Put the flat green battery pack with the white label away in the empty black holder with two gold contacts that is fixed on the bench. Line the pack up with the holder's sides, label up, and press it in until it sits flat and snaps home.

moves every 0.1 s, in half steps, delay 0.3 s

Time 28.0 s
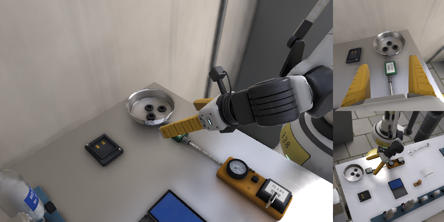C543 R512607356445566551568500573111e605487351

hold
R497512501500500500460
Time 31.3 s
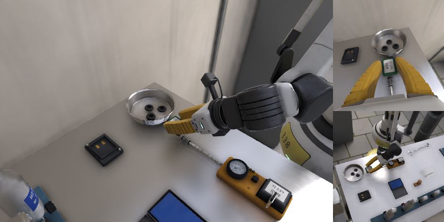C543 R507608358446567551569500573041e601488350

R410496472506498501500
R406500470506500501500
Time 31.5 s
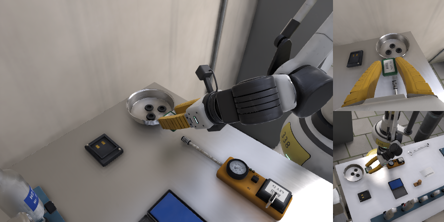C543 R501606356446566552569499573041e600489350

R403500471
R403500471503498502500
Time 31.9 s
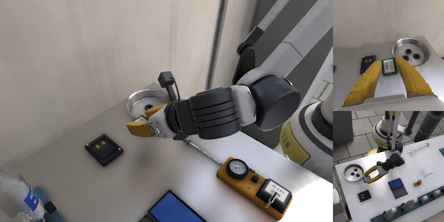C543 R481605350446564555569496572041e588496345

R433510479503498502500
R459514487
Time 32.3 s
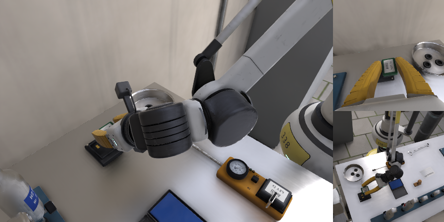C543 R463606344446561557569494572031e578505341

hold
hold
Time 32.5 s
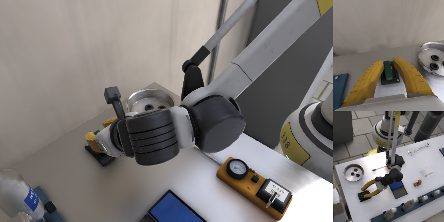C543 R461608343445561557569493573030e576507340

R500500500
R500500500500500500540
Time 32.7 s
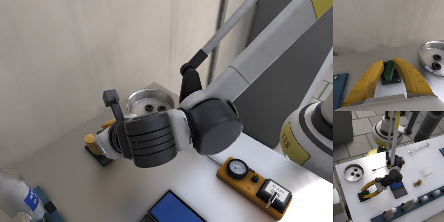C543 R460609343445561557568494573023e575508340

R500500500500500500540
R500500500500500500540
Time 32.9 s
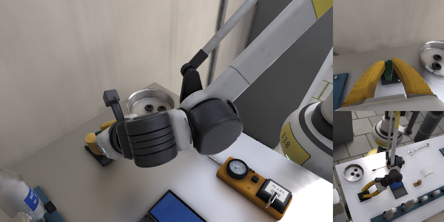C543 R460609343445561557568494573019e575508340

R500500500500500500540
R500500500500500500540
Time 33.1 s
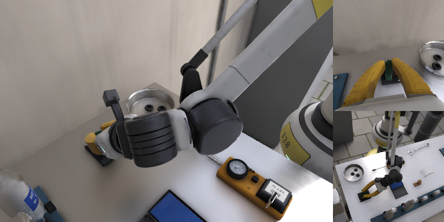C543 R460609343445561557568494573018e575508340

R500500500500500500540
R500500500500500500519
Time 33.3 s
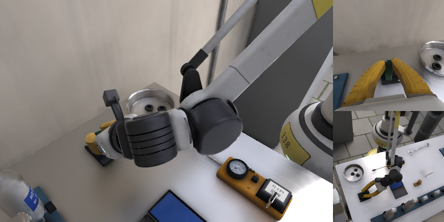C543 R460609343445561557568494573030e575508340

hold
hold
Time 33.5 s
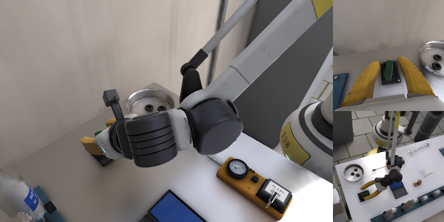C543 R460609343445561557568494573056e575508340

hold
hold
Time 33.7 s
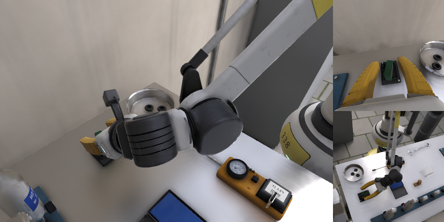C543 R460609343445561557568494573057e575508340

R500484500
R500466500503498499500
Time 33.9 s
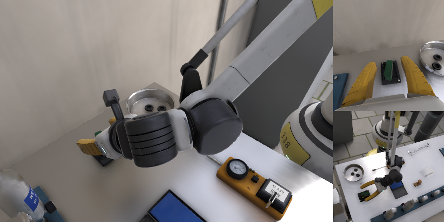C543 R460609343445561557568494573074e575508340

R501462503513490501500
R502472504522482502500
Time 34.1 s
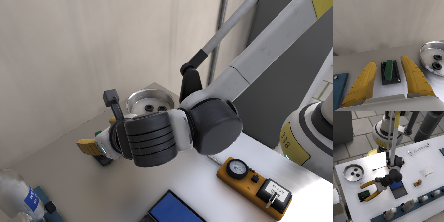C543 R460608343445561557568494573074e576507340

R502478504528478503500
R501480503530478504500
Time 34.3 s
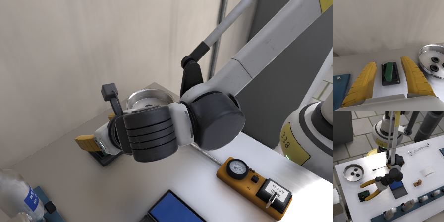C543 R460603344443559557566491575074e578505341

R501482503530478504500
R501484503530478504500
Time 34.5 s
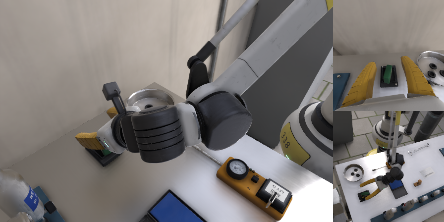C543 R461601344438553558560483578074e579504340

R502482504532480505500
R501482503532480505500
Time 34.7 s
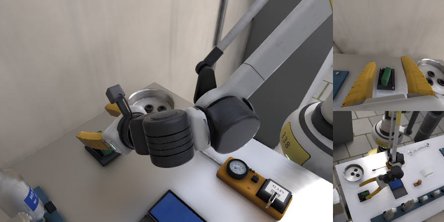C543 R461599344432545558553475581074e579504340

R501480503530480504500
R502478504531480502500
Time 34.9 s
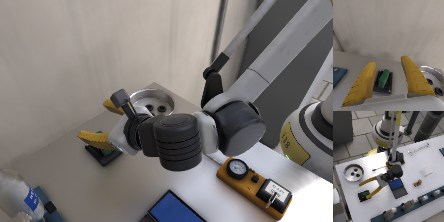C543 R461597345427537558547466581074e579505339

R503478502530480504500
R502478501530480504500
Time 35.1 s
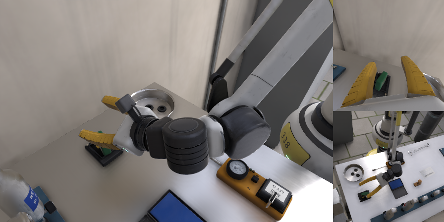C543 R461594345421527555540455580074e579505339

R502476501531480502500
R503476502531478502500
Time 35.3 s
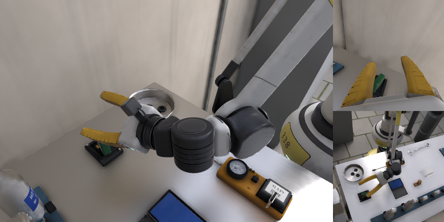C543 R461592345418522552536448578074e579504340

R503478502530478501500
R502480501528480500500
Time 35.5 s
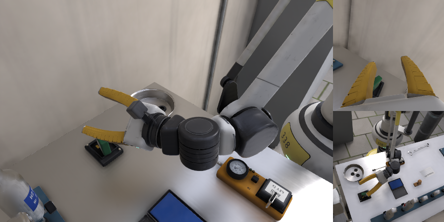C543 R462590345414515548530439574074e579504341

R502482501530480501500
R503484499530478501500
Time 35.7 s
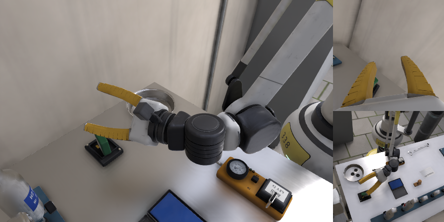C543 R462587345410509542524431569074e579503342

R503484502529476498500
R503486502530476497500
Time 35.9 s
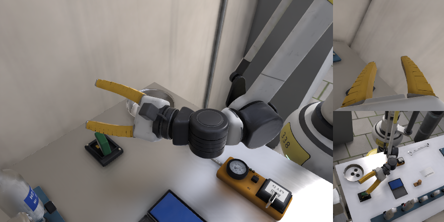C543 R462585345407505536520424562074e579503344

R502490501529478498500
R503494499529478498500
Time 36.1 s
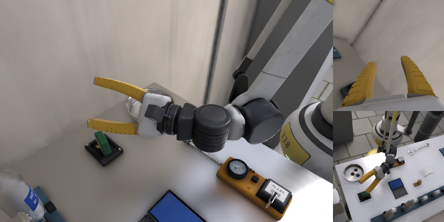C543 R463583346404502528514417555074e579502346

R503496502529478498500
R504498500530476497500
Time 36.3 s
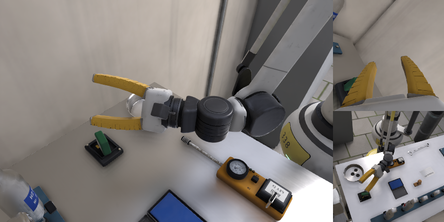C543 R463582346402500520509412546074e580501349

R503500499530476497500
R503500502529478498500
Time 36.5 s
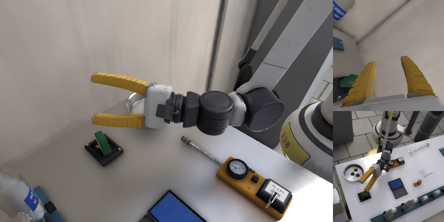C543 R463582346401499512505407536074e579501351

R505504503528476500500
R505506503528476500500
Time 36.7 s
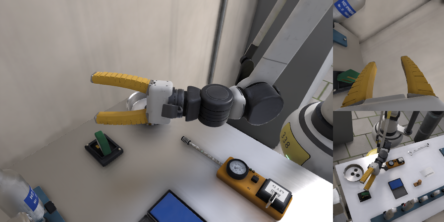C543 R464582346400499502501403526074e580500354

R503506502530476501500
R504506500530478501500
